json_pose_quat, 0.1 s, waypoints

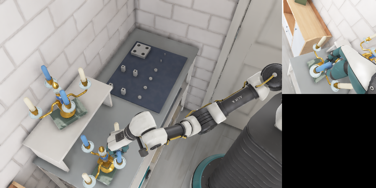R 635 -418 293, 4 0 -100, 86 -50 3, 13, tips 15 32 125, 24 60 126, 6 59 125, -10 43 56, -22 41 51. Base. Camera 810 -54 1272, -37 -44 -82, -76 65 -1
{"arm": {"position": [0.635, -0.418, 0.293], "rotation": [0.009, 0.866, 0.499, 0.016], "gripper": 0.013, "thumb": [0.015, 0.032, 0.125], "index": [0.024, 0.060, 0.126], "middle": [0.006, 0.059, 0.125], "ring": [-0.010, 0.043, 0.056], "little": [-0.022, 0.041, 0.051]}, "base": [0.000, 0.000, 0.000]}

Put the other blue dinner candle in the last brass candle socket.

{"arm": {"position": [0.637, -0.419, 0.286], "rotation": [0.004, 0.864, 0.503, 0.014], "gripper": 0.001, "thumb": [0.017, 0.044, 0.121], "index": [0.022, 0.051, 0.123], "middle": [0.006, 0.055, 0.124], "ring": [-0.011, 0.042, 0.056], "little": [-0.021, 0.041, 0.051]}, "base": [0.000, 0.001, 0.001]}
